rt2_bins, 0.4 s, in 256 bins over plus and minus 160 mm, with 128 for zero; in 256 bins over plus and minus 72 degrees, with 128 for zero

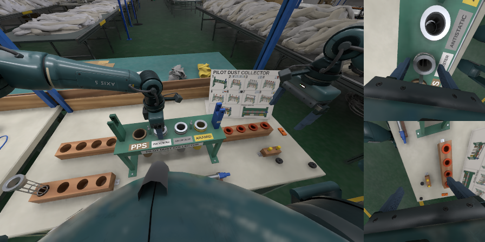R 338 -408 329, -1 0 -100, 100 0 -1, 110. L 429 24 220, 0 0 -100, -100 0 0, 70. Base. Head -10 48. Camera 107 -13 618, 66 -11 -75, -17 -99 0

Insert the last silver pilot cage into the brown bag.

0 128 128 128 128 128 128 0 126 135 164 128 128 128 79 128 128 128 128 128
